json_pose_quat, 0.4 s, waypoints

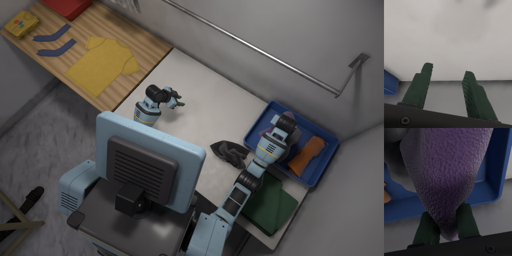R 688 -419 186, 40 -11 -91, 25 97 -1, 19. L 634 131 168, 41 -40 -82, 69 72 0, 40. Base. Camera 150 -195 1267, 30 17 -94, 39 -92 -5
{"right": {"position": [0.688, -0.419, 0.186], "rotation": [0.208, 0.122, 0.970, -0.029], "gripper": 0.019}, "left": {"position": [0.634, 0.131, 0.168], "rotation": [0.278, 0.357, 0.884, -0.115], "gripper": 0.040}, "base": [0.000, 0.000, 0.000]}

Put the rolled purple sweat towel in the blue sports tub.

{"right": {"position": [0.650, -0.562, 0.128], "rotation": [0.193, 0.096, 0.966, -0.141], "gripper": 0.016}}
